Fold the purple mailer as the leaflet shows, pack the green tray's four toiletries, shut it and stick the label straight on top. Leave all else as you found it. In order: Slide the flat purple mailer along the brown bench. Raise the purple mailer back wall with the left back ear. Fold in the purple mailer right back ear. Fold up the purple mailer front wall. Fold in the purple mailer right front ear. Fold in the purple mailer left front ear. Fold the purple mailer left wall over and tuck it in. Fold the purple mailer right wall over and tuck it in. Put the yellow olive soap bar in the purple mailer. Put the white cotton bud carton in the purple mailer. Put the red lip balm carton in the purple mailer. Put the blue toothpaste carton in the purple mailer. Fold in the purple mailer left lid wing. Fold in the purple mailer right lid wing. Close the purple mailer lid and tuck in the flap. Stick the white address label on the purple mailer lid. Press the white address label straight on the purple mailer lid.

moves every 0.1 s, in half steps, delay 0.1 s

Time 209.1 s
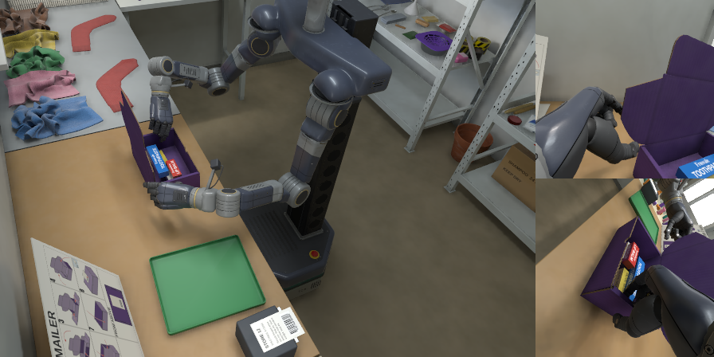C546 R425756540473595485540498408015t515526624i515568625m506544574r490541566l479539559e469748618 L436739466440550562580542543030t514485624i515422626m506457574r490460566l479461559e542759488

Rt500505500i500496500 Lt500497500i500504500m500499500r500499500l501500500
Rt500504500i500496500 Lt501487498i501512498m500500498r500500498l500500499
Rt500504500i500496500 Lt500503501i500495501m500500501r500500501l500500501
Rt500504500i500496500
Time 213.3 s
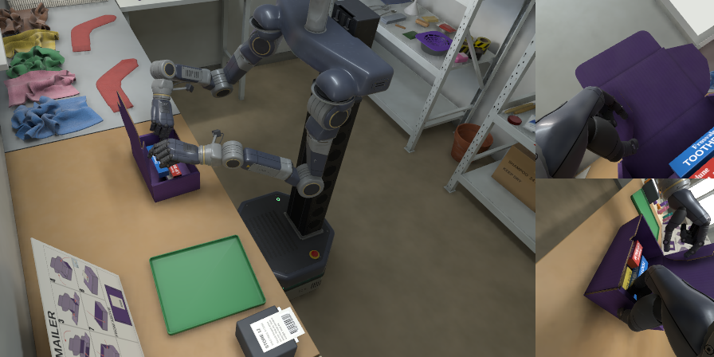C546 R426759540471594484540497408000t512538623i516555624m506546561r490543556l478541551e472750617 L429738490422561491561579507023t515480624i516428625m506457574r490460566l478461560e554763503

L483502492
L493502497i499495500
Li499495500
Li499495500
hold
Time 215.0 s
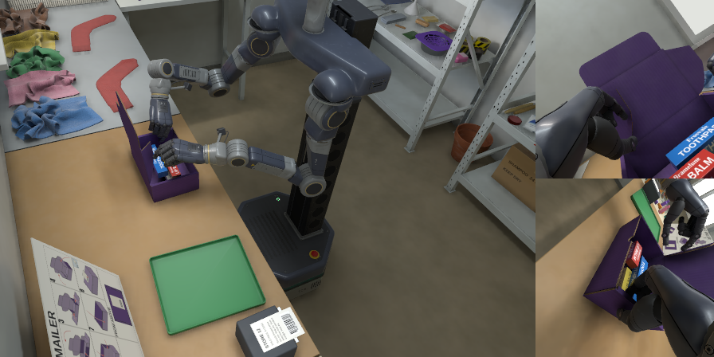C546 R425758540473595486541498409001t512536624i516558624m506546561r490543556l478541551e470749617 L441738492425566498566574511017t515476624i515430626m506457574r490460566l478461560e562764507

R512450507t500497500i500503500 L578498502504502481500t500498500i500502500m500500501r500500499
R507440507499502498500t501488500i499512500m500500503r500498504l500500502 L553502497493512478500m500500501r501500500
R505440508496506493500t502484500i499516500m500498505r500499503l500499503 L528506496484524479500m500500501r500500501l501500500
R499456510490518488500t502488501i499512501m500496507r500498507l501498506 L511508495476534478500t500501500
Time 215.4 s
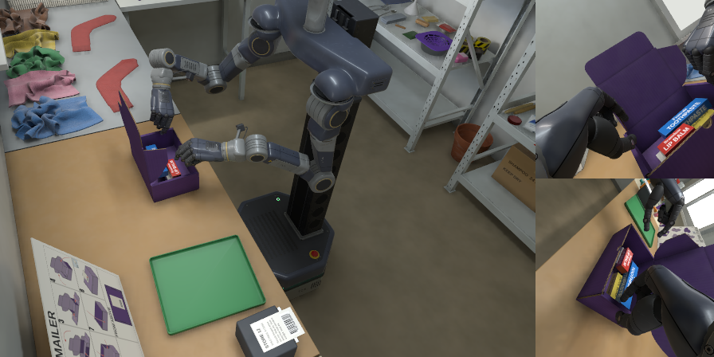C546 R427745542475595484537494407021t513523624i515572625m506545565r490542559l478541553e465745618 L454739492437578501578563498014t515474624i515432626m506457574r490460566l479461559e564763509

R495474510484528479500m500499506r500499504 L502508496470542476500
R493482514480538473500t501498500m500500506r500500504l500500503 L499508496469544478500
R489484517476544470500t501500500m500500506r500500502l500500502e532522508 L501510497467546476500
R489484517475546469500t501500500m500499504r500500502l500500502 L501510497467546476500
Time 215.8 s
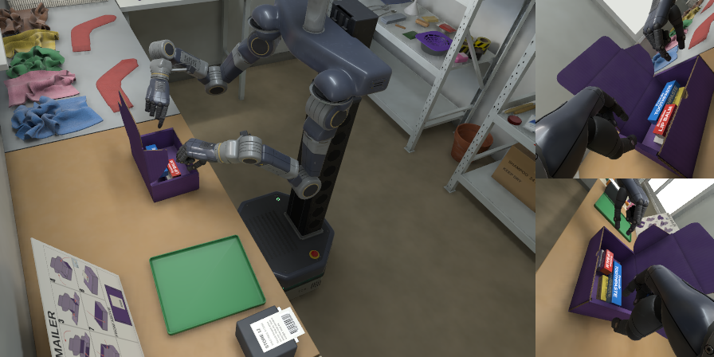C546 R425741545489596474505474403025t514519624i515575626m506544573r490541564l478540558e469748619 L454741491452588499580543457014t515474624i515432626m506457574r490460566l479461559e549763499

R489486517475546469500m500500502 L501508497467546476500e433476434
R489486517475546469500r500499501 L501510497467544476500
R489486519476546468500r500499501 L499510496470544476500
R486488519475544466500 L499510498472540480500
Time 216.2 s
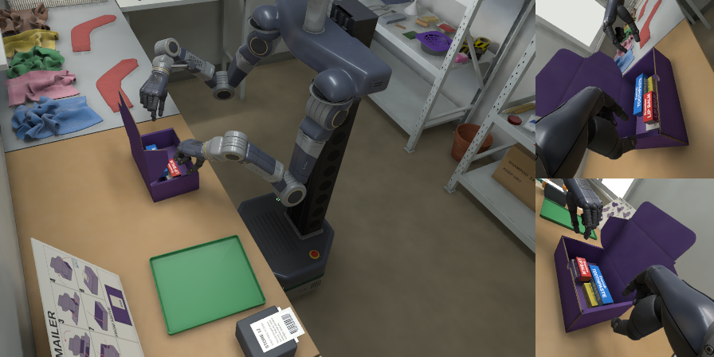C546 R422737548500591458465461415025t515519625i515575626m506544574r490540565l478540559e478753618 L454743490467594491565516426014t515474624i515432626m506457574r490460566l479461559e535757486

R482490519473542465500r500500501 L499514498476534482500
R475492521468540466500 L496530498484524487500
R464494521465534465500 L495546496491512494500
R449502521462526463500 L494552494496504498500
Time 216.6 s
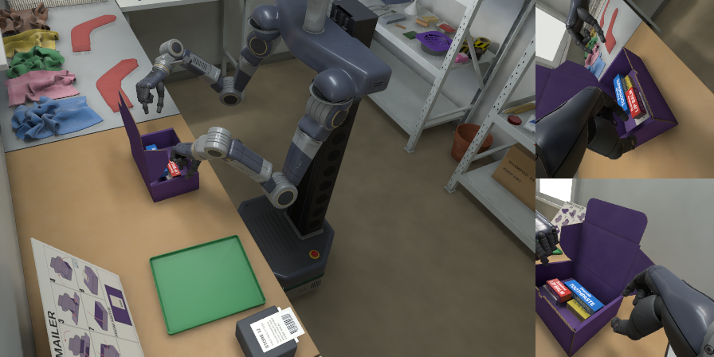C546 R417735551508579439436457437025t515519625i515575626m506544574r490540566l479540559e485757615 L453750489473595486554503416014t515474624i515432626m506457574r490460566l479461559e531754482

R435508518457518464500 L495548496
R423512503460510471500 L496530498
R422510484467506479500 L499510498
R439510466480504487500
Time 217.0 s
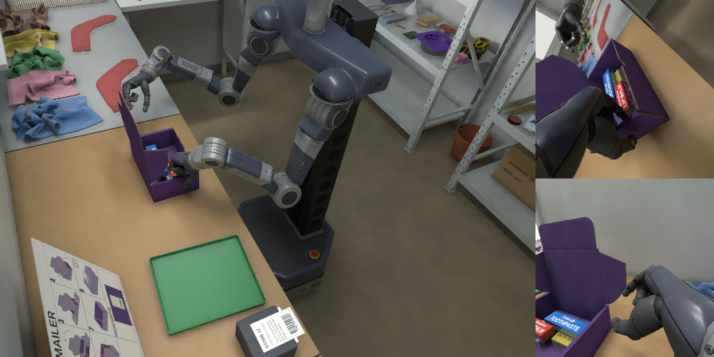C546 R401737551517555418421458456025t515519625i515575626m506544574r490540566l479540559e480755614 L452757489473595485553502415014t515474624i515432626m506457574r490460566l479461559e534755484

R460508454490502495500
R489506450496500501500
R511508455498500501500e503502493
R515506471
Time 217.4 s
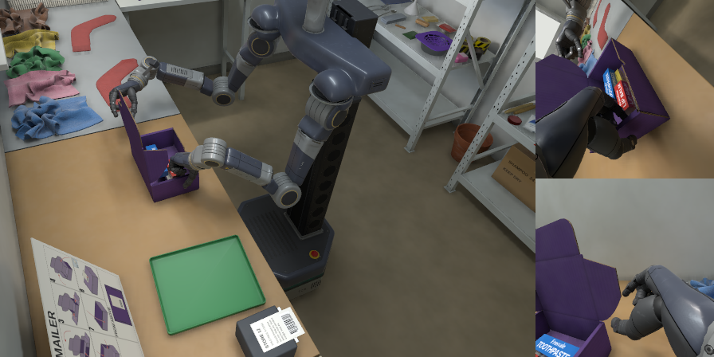C546 R397739540518550415419458458025t515519625i515575626m506544574r490540566l479540559e477754612 L452757489473595485553502415014t515474624i515432626m506457574r490460566l479461559e534756484

R508500490
hold
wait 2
L503500501
Lt500496500i500507499
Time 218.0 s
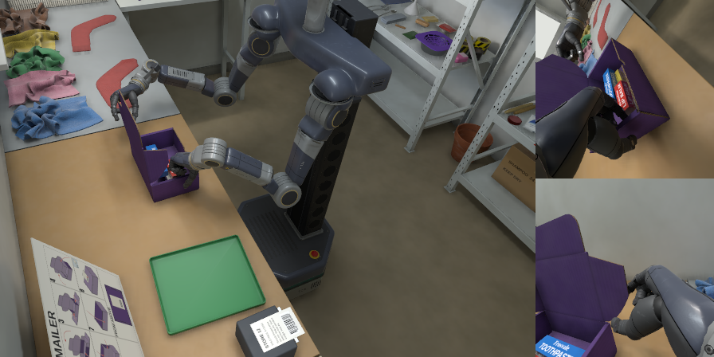C546 R397739540518550415419458458025t515519625i515575626m506544574r490540566l479540559e478755611 L452757489473595485553502415014t515474624i515432626m506457574r490460566l479461559e534756484

hold
Lt500496500i501506499
Lt500496500i501505500
hold
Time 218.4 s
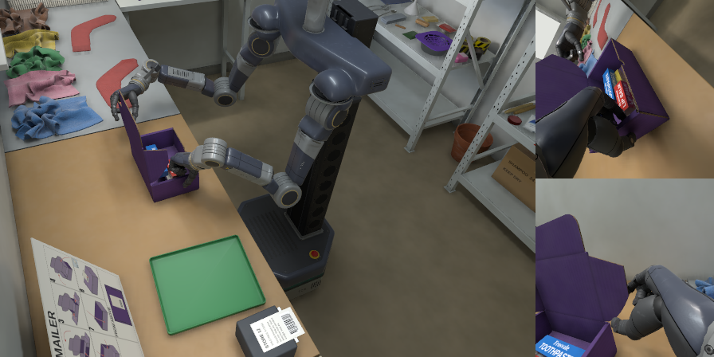C546 R397739540518550415419458458025t515519625i515575626m506544574r490540566l479540559e478755611 L452757489473595485553502415006t515469624i516440625m506457574r490460566l479461559e534756484

Lt500497500i500503500
Lt500496500i500504500
Li500504500
Lt500501500i501504500
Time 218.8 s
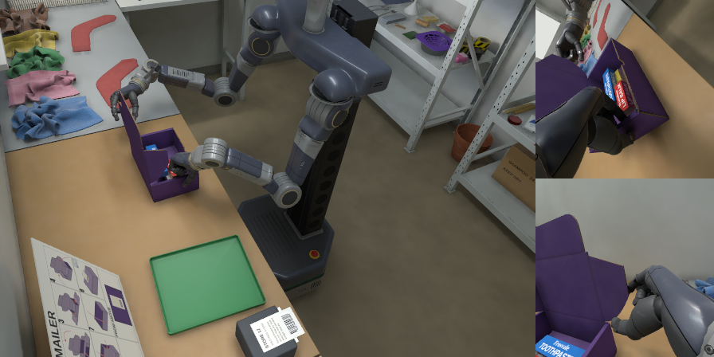C546 R397739540518550415419458458025t515519625i515575626m506544574r490540566l479540559e478755611 L452757489473595485553502415001t515466625i516444626m506457574r490460566l479461559e534756484

Lt500494498i501505498r500500499
Lt502482494i503516493m500500497r500500497l500500498
Lt503471488i505526487
Lt504468485i506528484m500500497r500500497l501500497
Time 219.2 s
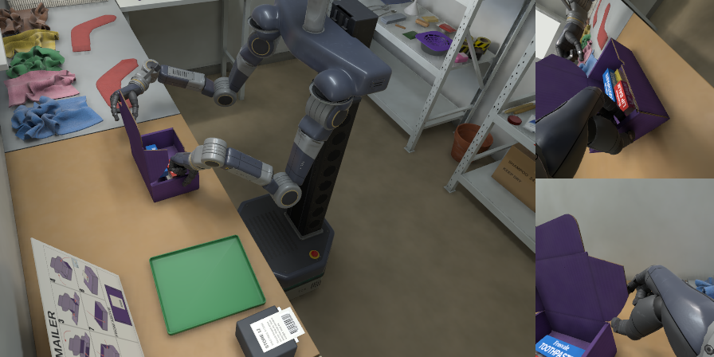C546 R397739540518550415419458458025t515519625i515575626m506544574r490540566l479540559e478755611 L452757489473595485553502415000t515464624i516446625m506457572r490460563l479461557e534756484

Lm500500497r500500497
Lm500500497r500500497l501499498
Lt504470486m500500497r500500497l500500498
L501504502m500500497r500500497l500500498
L501514502
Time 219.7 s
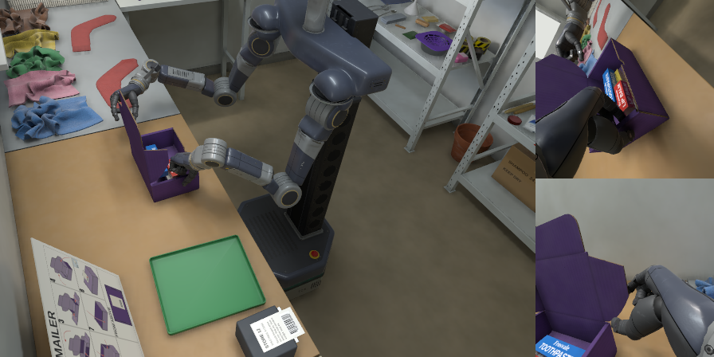C546 R397739540518550415419458458025t515519625i515575626m506544574r490540566l479540559e478755611 L452757489473595485553502415000t515464624i516446625m506456567r490460559l479460554e534756484

R512498507502500503500 L502522499i506528485m500500497r500499497l500499498
R531498518504502509500 L502532499
R548496522505504518500 L502540499m500500497l500499498
R556494513505504530500 L500548500
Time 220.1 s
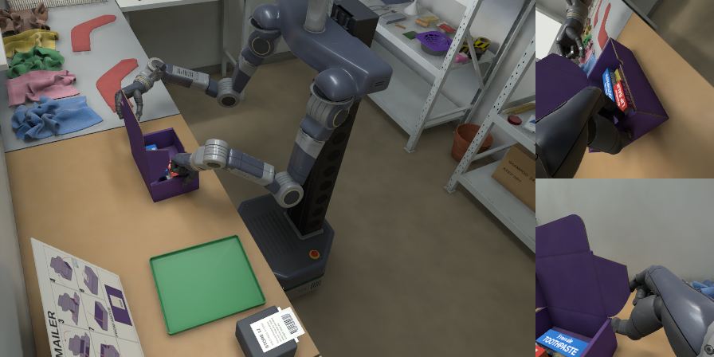C546 R403738543513553416422453459025t515519625i515576626m506544574r490540566l479540559e484757611 L452759489471595485554503416000t513464623i516446625m506456565r490459557l479459552e536756485

R558492498509504539500 L499542498t506470486m500499498r499499499l500499499
R558492479515504545500
R551494462518506546500i501496500
R543498448518508546500 Lr500498499
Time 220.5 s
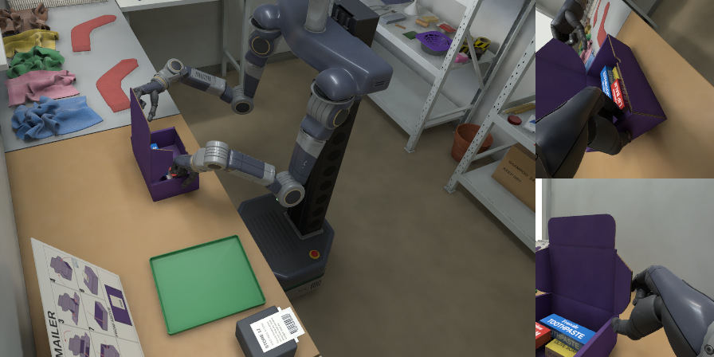C546 R415737540486562423440432456025t515519625i514575626m506544574r490540566l479540559e498762608 L452759489471594485554503416000t512465623i517447624m506455562r490458556l478458551e536757486

R531500434517512544500i501497500
R518504426516518542500i501498500
R505506427515520538500i502499500
R492506436516520532500
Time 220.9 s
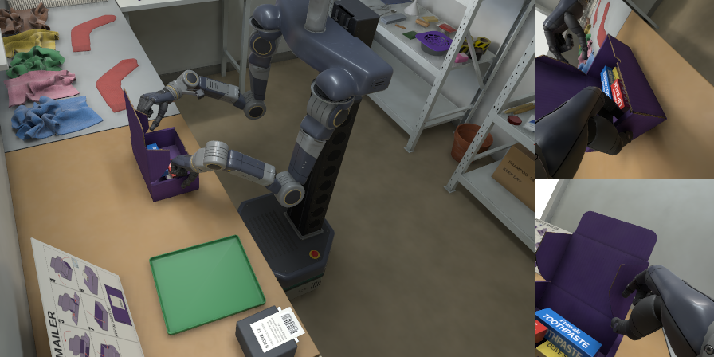C546 R417737527458562434456422455023t515519625i516571625m506544574r490540566l479540559e508763604 L452759489471594485554503416000t512465623i517447624m506454562r490457556l478458551e536757485

R479502449513514523500i501502500
R469500463508508512500i500503500
R472502475503504505500
R485502488i499505500
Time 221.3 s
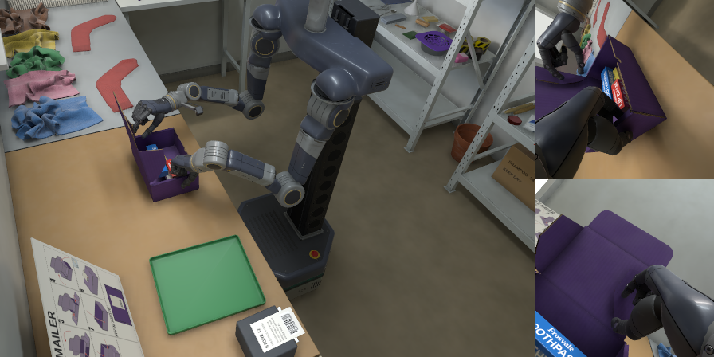C546 R412737521449561440460421453023t515519625i516571625m506544574r490540566l479540559e502763604 L452759489471594485554503416000t512465623i517447624m506454562r490457556l478458551e536757485

hold
R496500498i499506501
hold
Ri499505501
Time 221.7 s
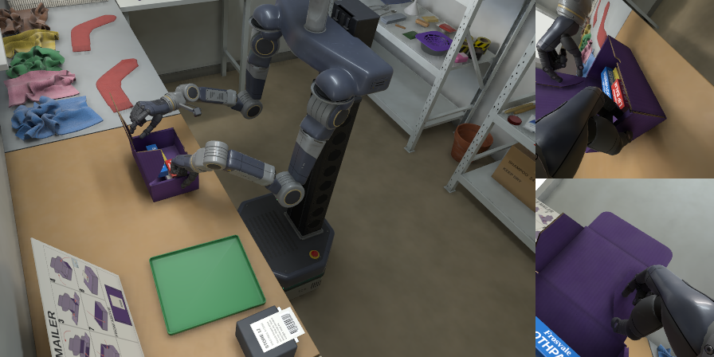C546 R412737520449561440460421453024t515519625i516574625m506544574r490540566l479540559e502763604 L452759489471594485554503416000t512465623i517447624m506454562r490457556l478458551e536757485

hold
hold
Ri499503500
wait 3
R518502512501498494500t500497500i499505500
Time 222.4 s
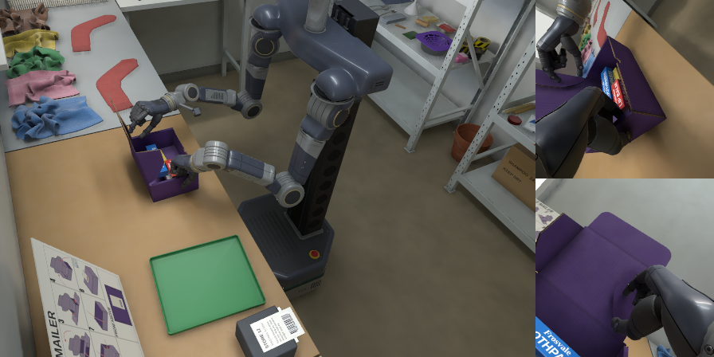C546 R412737520449561440460421453025t515519625i515576625m506544574r490540566l479540559e502763604 L452759489471594485554503416000t512464623i517447624m506454562r490457556l478458551e536757485

R537502528501496490500
R547494531501498490500
R549482523501500490500i500502500
R549458506505508492500
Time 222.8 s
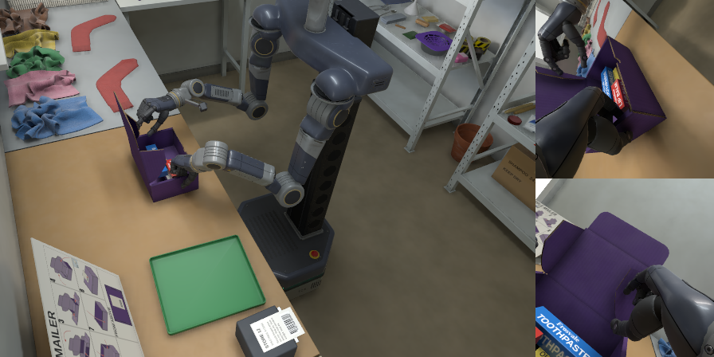C546 R421735527454564439456424453030t515517625i514580625m506544574r490540566l479540559e511763604 L452759489471594485554503416000t512464623i517447624m506454562r490457556l478458551e536757485

R546434489509518496500i501500500
R531414475506522501500i501499500
R512402463502524506500i501498500
R497398454498524511500i500498500
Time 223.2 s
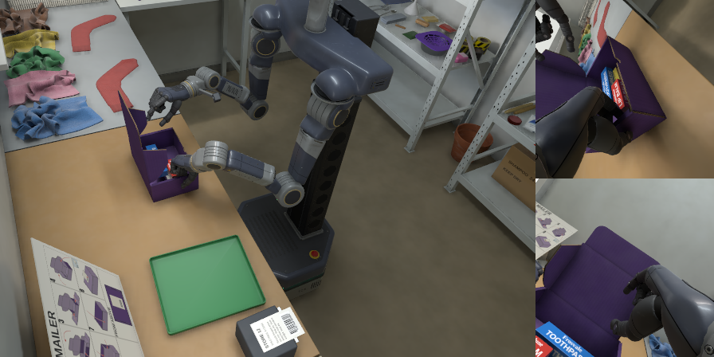C546 R428721524447567448450426456030t515517625i515580625m506544574r490540566l479540559e498762602 L452759489471594485554503416000t512464623i517447624m506454562r490457556l478458551e536757485

R485400452494522513500i500498500e376462450
R485418459493518512500
R489440469494512509500
R494468483498506504500
